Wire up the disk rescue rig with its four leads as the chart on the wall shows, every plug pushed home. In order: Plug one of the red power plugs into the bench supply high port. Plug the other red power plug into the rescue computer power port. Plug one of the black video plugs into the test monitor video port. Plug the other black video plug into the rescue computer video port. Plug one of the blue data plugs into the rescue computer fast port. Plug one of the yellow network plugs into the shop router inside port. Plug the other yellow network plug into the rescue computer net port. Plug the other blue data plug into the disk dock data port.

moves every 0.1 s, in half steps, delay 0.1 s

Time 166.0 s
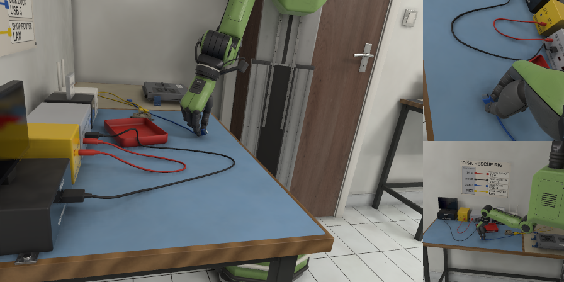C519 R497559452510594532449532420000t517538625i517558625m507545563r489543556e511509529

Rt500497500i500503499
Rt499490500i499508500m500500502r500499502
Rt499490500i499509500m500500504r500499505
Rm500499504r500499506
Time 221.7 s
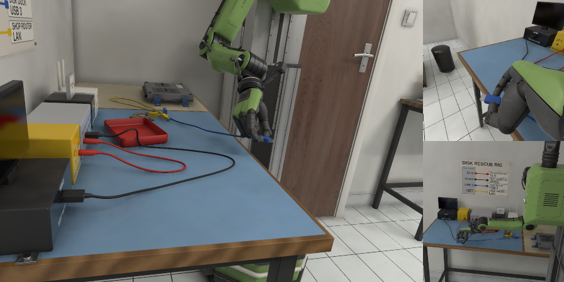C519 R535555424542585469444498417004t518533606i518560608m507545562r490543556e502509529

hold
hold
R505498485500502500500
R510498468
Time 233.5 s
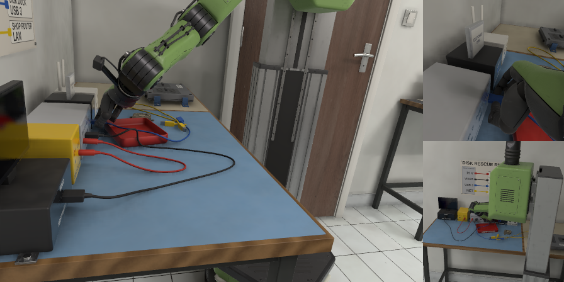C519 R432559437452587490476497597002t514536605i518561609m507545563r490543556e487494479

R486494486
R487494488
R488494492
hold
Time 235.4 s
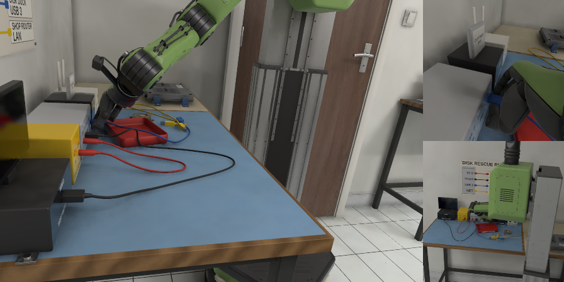C519 R431559436452587491475497597011t515529606i517566608m507545565r490542557e487494479

Rt502499501i500501500m500499507r500499506
Rm500500505r500499505
R502500499t501500500i500499500m500500502r500499504
R502500499m500501502
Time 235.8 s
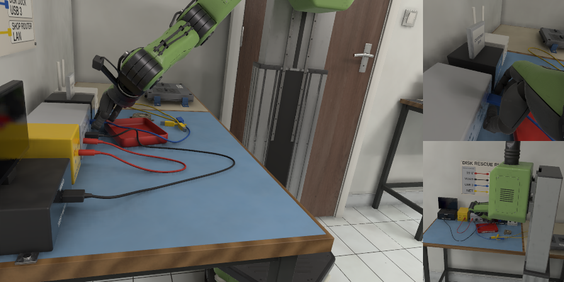C519 R432559436452587490475497597014t517527607i517568608m507543572r490541564e487494479

Rm499501502
Rm499501503
hold
hold
R504490500501500502500m500500501
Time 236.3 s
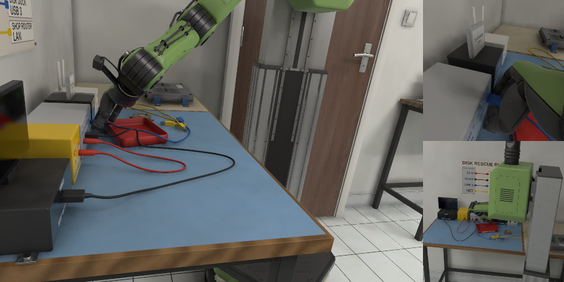C519 R432559436452587490475497597014t517527606i517568608m506544575r490541566e487494479

R509482501501500504500
R510476503501500504500
R513472506504500505500m500500499
R523454508503498507500
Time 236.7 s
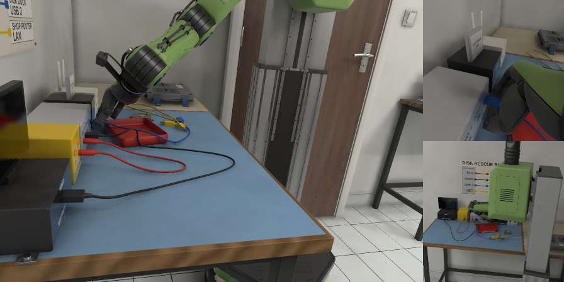C519 R433556436450586491475496597014t517527606i517568608m506544575r490541566e486494481

R532442511502494510500
R525458507501494508500
R510484504
R500498500
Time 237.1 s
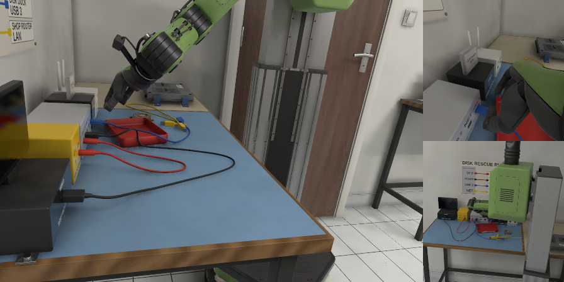C519 R438546438446583491472493596014t517527606i517568608m506544574r490541566e484494487

hold
hold
hold
Rt500499501i500501502
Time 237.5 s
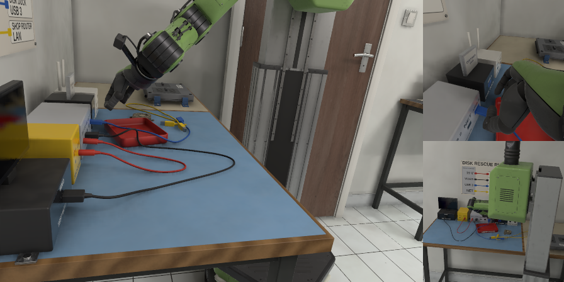C519 R438546438446583491472493596014t517527606i517568608m506544574r490541566e484494488

Rt501494509i498509510
Rt500480517i497523517
Rt499469516i498530513
Rt500469508i500524506
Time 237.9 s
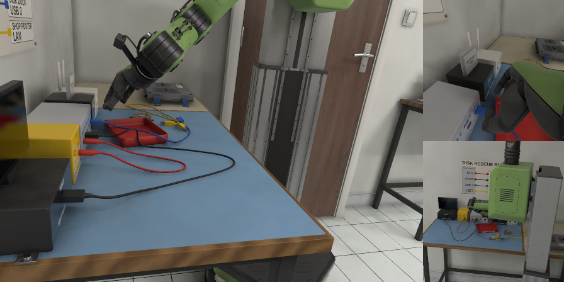C519 R438546438446583491472493596026t518520616i515578619m506544574r490541566e484494488

Rt498481501i501515499
Rt498491498
hold
hold
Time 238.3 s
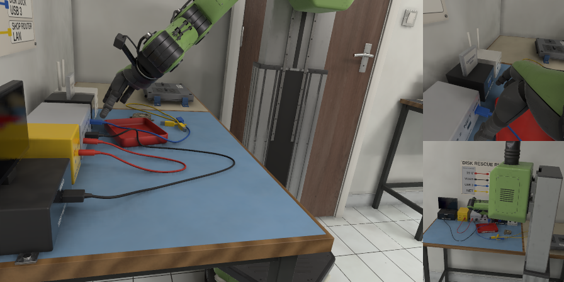C519 R438546438446583491472493596070t516489624i515605624m506544574r490541566e484494488

hold
hold
hold
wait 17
R509492490497486499500t500506502i500494502
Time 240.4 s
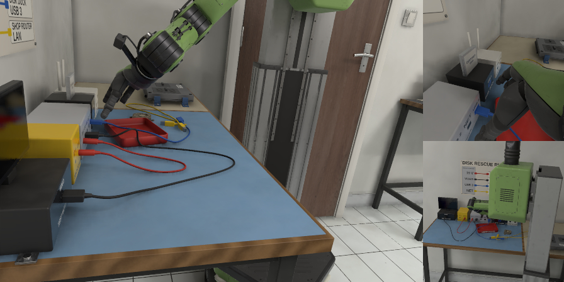C519 R438546438446583491472493596072t515488623i515605624m506544574r490541566e484494488

R519484477497470497500t500516502i500484502
R533480474500456494500t500516501i500484501
R542480476503448492500i500489500
R549484482507442491500t500508499i500491499
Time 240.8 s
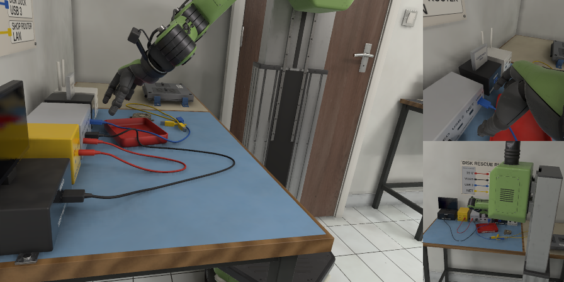C519 R443543433452585478450495586048t515503625i515589626m506544574r490541566e482493492

R554490489510442492500t500513500i500488500
R559496496511442491500t500514500i500488500
R564498498511444491500t500512500i500488500
R568500496511444491500t500509500i500489500
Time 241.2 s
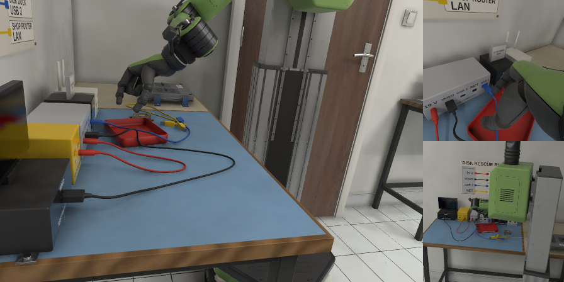C519 R456541431470590467418494557029t515516624i515577625m506544574r490541566e478491502

R569500496510442492500t500508500i500495500
R571500499510442492500t500502500i500495500
R570500502508444493500t500503500
R560502504506454493500t500503499i500495499
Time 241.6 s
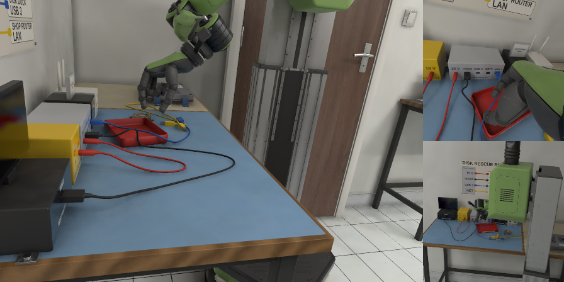C519 R471540430490594466402497519017t515524624i515569626m506543574r490541566e476489511

R546502503505466496500t501512497i501487497m500500498r500500498
R526502500503482497500t500502499i500497499m501500500r500499500
R511502500t501507499i501493499m500500498r500500499
Rt500495502i499507502m500500501r500500501
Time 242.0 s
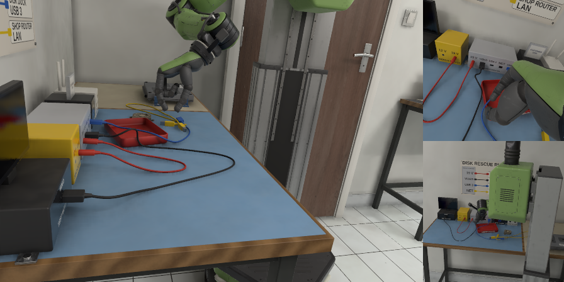C519 R479541431500595468400499497007t515530623i516561624m506543573r490540565e476487515

Rr500500501
hold
hold
R500502500
hold
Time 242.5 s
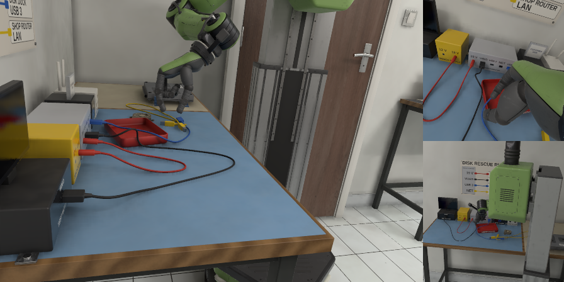C519 R479541431500595468400499498013t515527625i515566626m506543574r490540566e476487515

hold
hold
B500500497
B500500487
B500500472
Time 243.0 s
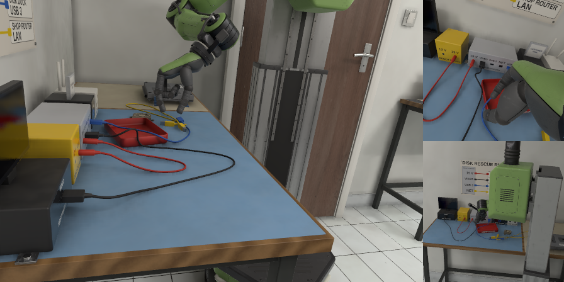C519 R479541431500595468400500498013t515526625i515566626m506543574r490540566e476487515

B500500458
R499500503 B500500446
R499500503 B500500436
B500500429
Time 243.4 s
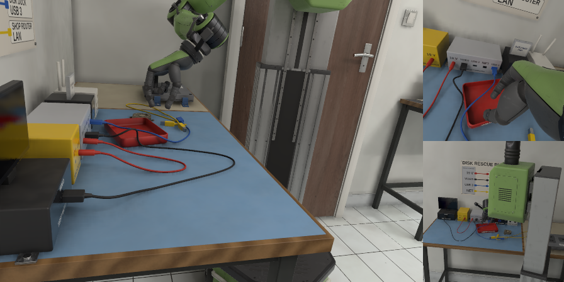C519 R469541443497595468400500509013t515526625i515566626m506543574r490540566e475487527

B500500425
B499500425
B499500427
B499500432
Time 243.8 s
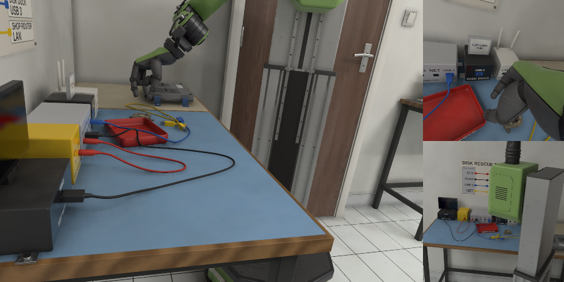C519 R453541468490595469405499530013t515526625i515566626m506543574r490540566e478487549

B499500439
B499500450
B499500463
B499500477
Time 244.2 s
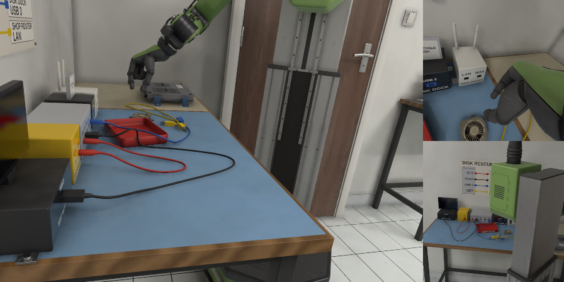C519 R445541492484595472412500547013t515526625i515566626m506543574r490540566e483487567

B499500491
R500498497
hold
R501500498
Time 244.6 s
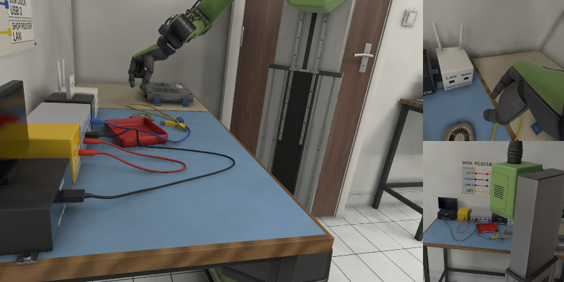C519 R444541498483595472414499551013t515526625i515566626m506543574r490540566e485487571

hold
hold
R501500498500498500500
R513504489500486497500
